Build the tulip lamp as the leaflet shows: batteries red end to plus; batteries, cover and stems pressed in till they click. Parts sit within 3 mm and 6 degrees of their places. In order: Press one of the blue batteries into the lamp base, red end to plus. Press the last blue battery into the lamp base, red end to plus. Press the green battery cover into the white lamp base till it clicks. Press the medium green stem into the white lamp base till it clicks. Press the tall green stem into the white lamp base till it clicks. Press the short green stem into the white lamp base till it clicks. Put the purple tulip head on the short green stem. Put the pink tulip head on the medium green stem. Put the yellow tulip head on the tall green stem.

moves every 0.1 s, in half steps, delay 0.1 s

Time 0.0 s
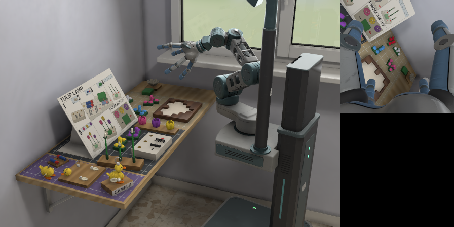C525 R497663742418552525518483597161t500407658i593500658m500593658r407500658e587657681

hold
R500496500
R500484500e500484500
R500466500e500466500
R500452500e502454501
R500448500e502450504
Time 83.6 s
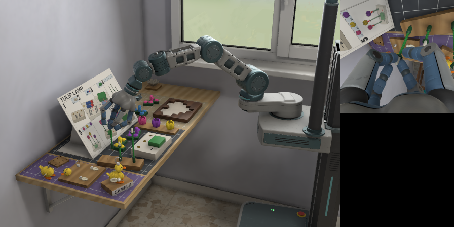C525 R436695646447584490521501402003t500490657i527500657m500511659r473500658e536627673

R593488554502500497500
R589498549498500499500
R576508541497500501500
R557514532497500501500
R532518517
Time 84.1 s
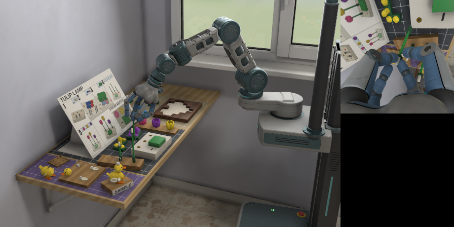C525 R458694658447584490520501402003t500490657i527500657m500511659r473500658e554610685

R512518507
R501512498
hold
R500500500
hold
hold
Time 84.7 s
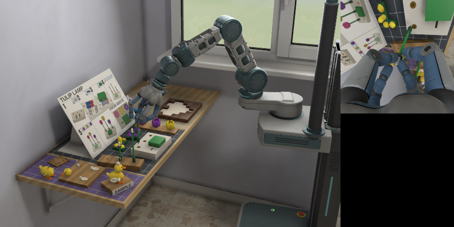C525 R461697660447584489521500402003t500490657i527500657m500511659r473500658e556609687

R500490500497500501500
R501480498495500501500
R501484498493500500500
R501498498493500500500
R498512503492500498500
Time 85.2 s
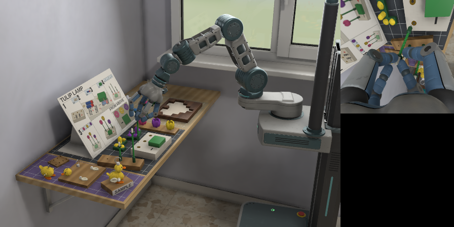C525 R461694659447584486521497402003t500490657i527500657m500511659r473500658e557608688

R498518508491500495500
hold
hold
hold
R500500500
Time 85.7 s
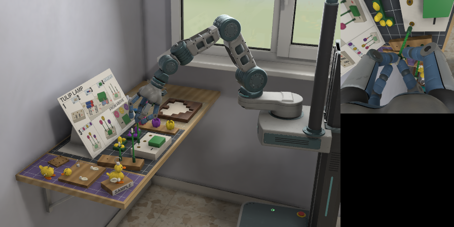C525 R461697660449584482521492402003t500490657i527500657m500511659r473500658e556609690

hold
R500502500
R500506500
R500510500
R500512500
R500512500
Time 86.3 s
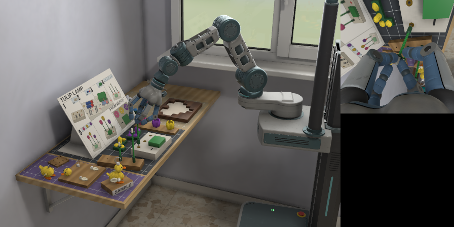C525 R461698660449584482521492402003t500490657i527500657m500511659r473500658e555609690

R500512500
R500512500
R502512501
R502512501
R501510503
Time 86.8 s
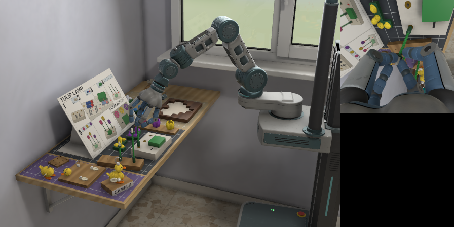C525 R461702660449584482521492402003t500490657i527500657m500511659r473500658e554610689

R499508502
hold
R500500500
hold
hold
hold
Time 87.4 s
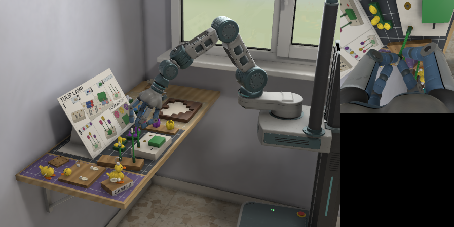C525 R461702660449584482521492402003t500490657i527500657m500511659r473500658e553610689

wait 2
R500510500
R500520500
R502526501
R502530501t500500502m500497498
R502530501t500500503m500494497
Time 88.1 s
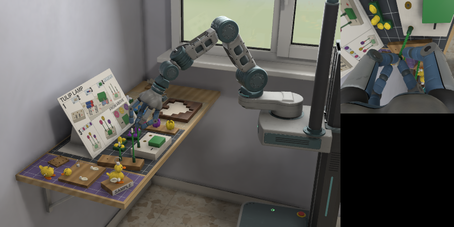C525 R460703660447583482521492402002t500491656i527500657m500512659r473500658e553611689

R500526500t500499504m500492495
R501516498t500497504m500487493
R502504497t500494504m500483491
R499504497t500492503m500481491
hold
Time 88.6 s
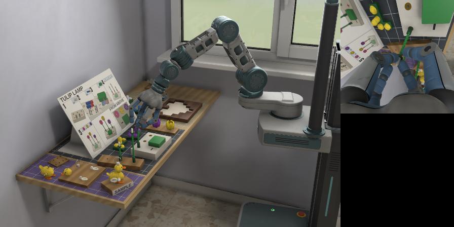C525 R461702660448584482521492402004t500490660i527500657m500512658r473500658e554610689

R499506502
Rt500504497m500499499
Rt500507494m500499499
Rt500503498m500499499
R498506499t500498502m500497499
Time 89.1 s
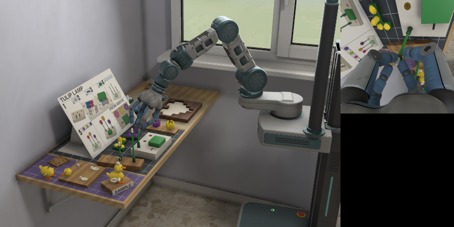C525 R461703660448584483521492402004t500490657i527500657m500513659r473500658e553610689

R500504500t500495503i502500500m500499499r498500500
Rt500493502i505500500m500502499r495500500
R502494501t500482500i511500500m500514499r489500500
R505474503t500479498i509500500m500519498r491500500
R506452490505500499500t500486498i504500500m500515499r497500500
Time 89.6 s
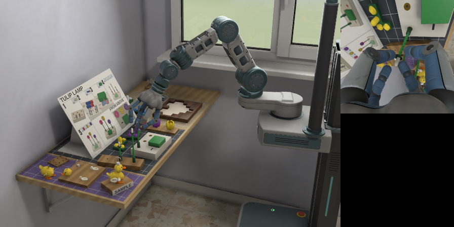C525 R461702660449584483521492402022t500478659i534500657m500519658r466500658e554610689

R508442467514502497500t500497499i497500500m500506500r504500500
R504442439516502496500t500503500i493500500r508500500
R497448423512500500500i492500500m500498500r508500500
R492458420505498503500t500502500
R487468422499498506500
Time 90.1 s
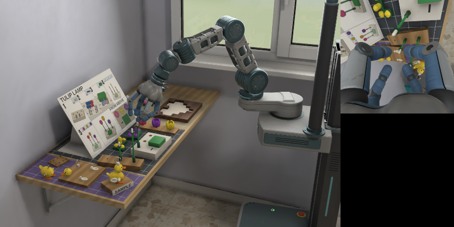C525 R462688648450586490520501402038t500472658i530500657m500528658r471500658e558608682

R487476429496498507500
R491486445
R496494467
R498498487
R498500499
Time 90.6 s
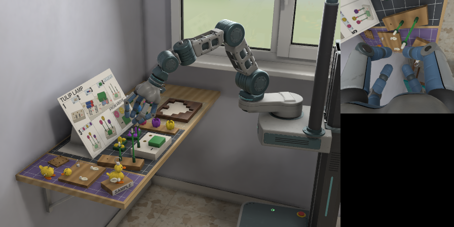C525 R460684634447584489521500402037t500472658i528500657m500528657r473500658e556610673

hold
R500500500
R500502500
R500516500
R498534499
R494548499
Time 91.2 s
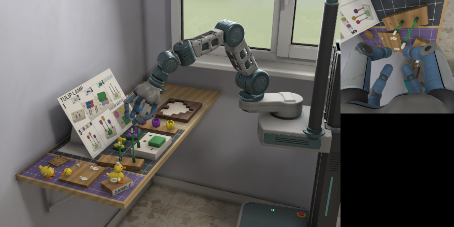C525 R459685634447584488521500402037t500472658i528500657m500528657r473500658e556610673

R492550498
R494542499
R496530500
R497514501
hold
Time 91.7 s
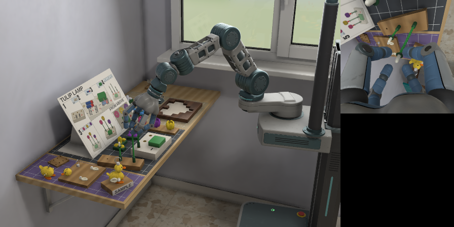C525 R458696634447584489521500402037t500472658i528500657m500528657r473500658e552613671

hold
hold
Rt500515501m500491501
hold
Rt500516499m500491501
Rm500491500
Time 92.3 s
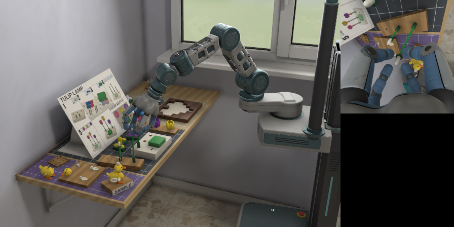C525 R458696634447584488521500402021t500482659i528500657m500522658r473500658e552614671

Rm500490499
hold
Rm500493499
Rt500502500m500490498
Rt500503499m500488496
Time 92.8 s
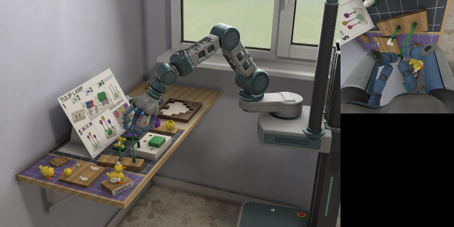C525 R458696634447584488521500402005t500489658i528500657m500513659r473500658e552614671

Rt500505498m500486494
Rt500508497m500486492
Rt500510495m500488492
Rt500512494m500490494
R500496500
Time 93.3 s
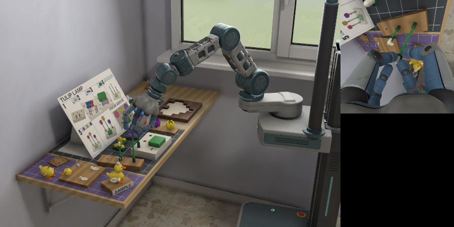C525 R458696634447584488521500402003t500489659i528500657m500510659r473500658e552613671

R500484500
R500470500
R500462500
R505458515501502498500
R517460538502504489500
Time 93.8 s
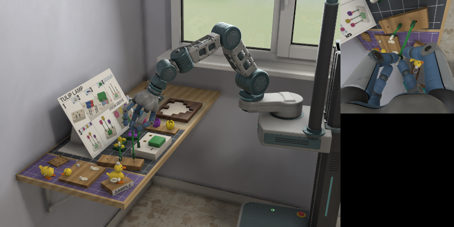C525 R458691634447584488521500402003t500491658i528500657m500512659r473500658e553612671

R528462566502508485500
R535462585503512483500
R537464593503512488500
R534470595502512497500
R524486592500512507500
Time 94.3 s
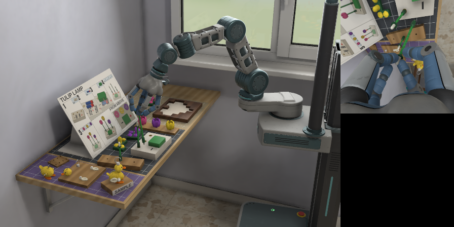C525 R465681650455589494514500401003t500491658i528500657m500513659r473500658e559607680

R511510586499510513500
R500528573499508513500
R496538556498504511500
R498536534499502506500
R500528516
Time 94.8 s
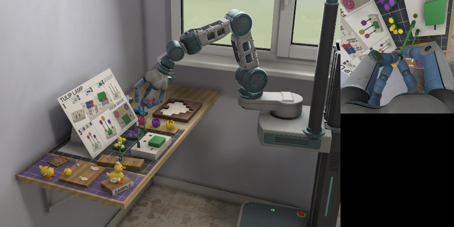C525 R467684671447584497506500400003t500491658i528500657m500513659r473500658e567604691

R500518504
hold
hold
hold
hold
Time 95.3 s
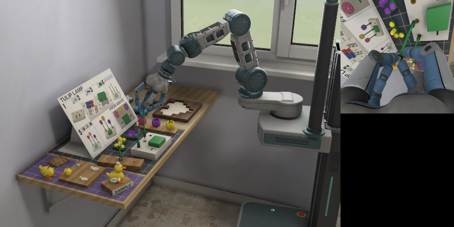C525 R467688673446584497506500400003t500491658i528500657m500513659r473500658e566604692

R499500497
R500500496
R501500491
R500500488
R499504490
R500508496
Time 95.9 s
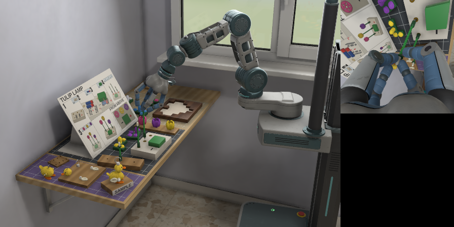C525 R467688671446584497506500400003t500491658i528500657m500513659r473500658e566605691

R500512500
R501512503
R499512502
R501510503
R500510504
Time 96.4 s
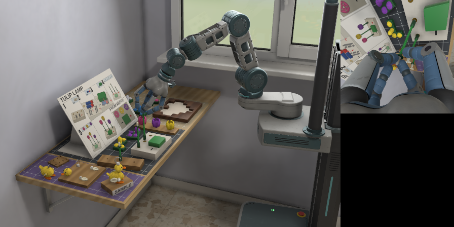C525 R467691671446584497506500400003t500491658i528500657m500513659r473500658e565605691

R500508507
R499508509
R499508509
R500508507
R500508504
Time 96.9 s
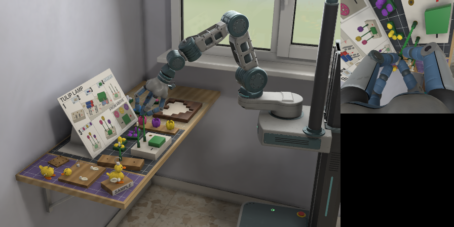C525 R466693673446584497506500400003t500491658i528500657m500512659r473500658e564605691

R500500500500500500500
R499500497
hold
hold
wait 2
R502512501
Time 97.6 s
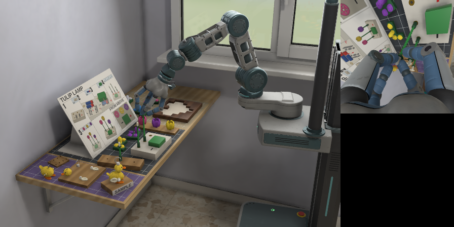C525 R466693673445584497506500400003t500491658i528500657m500513659r473500658e564605691

R502522504
R502528504
R501532503t500499500m500496498
Rt500498501m500493496
Rt500497501m500490494
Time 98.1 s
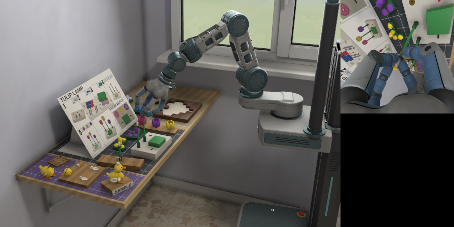C525 R466694673444583496506499400003t500491657i528500657m500513659r473500658e563605691

R502514501m500488494
R502502501m500486493
R501500503t500500501m500485493
hold
hold
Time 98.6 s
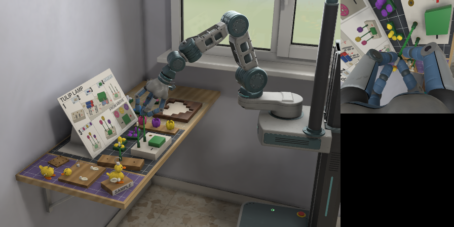C525 R467694673445584496506500400004t500488659i528500657m500510658r473500658e564605691

hold
Rt500502499m500499500
R500504504t500501500m500500499
Rt500499500i501500500m500501500r499500500
R501500503t500496500i504500500m500502499r496500500
R503484502t500493500i506500500m500504499r494500500
R505464499t500482499i510500500m500517498r490500500
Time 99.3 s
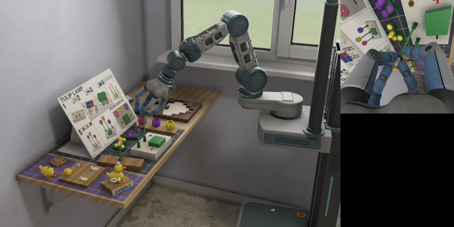C525 R467694673446584497506500400009t500486659i530500657m500514659r471500658e564605691

R506448483t500486499i505500500m500519498r495500500
R502450462t500491499i499500500m500512499r501500500
R484468446i494500500m500503500r507500500
R465488439t500501500i492500500r507500500
R449512429501500498500r505500500
